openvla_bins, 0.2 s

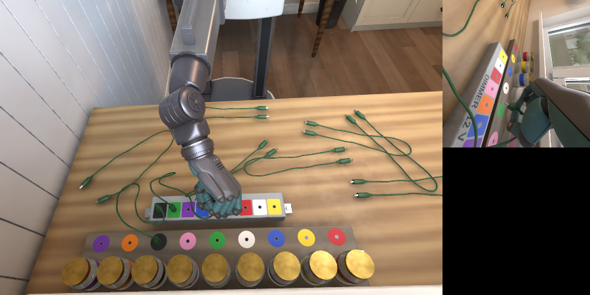R -15 144 508, -23 92 33, 89 33 -30, 0, tips 18 37 104, 19 58 103, 7 32 70, -8 29 64, -17 31 56. Base. Camera 582, -5 -56 -83

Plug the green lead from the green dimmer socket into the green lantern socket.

127 144 117 112 117 131 0 128 128 128 128 128 128 128 128 128 128 128 128 128 128 128 128 128 128
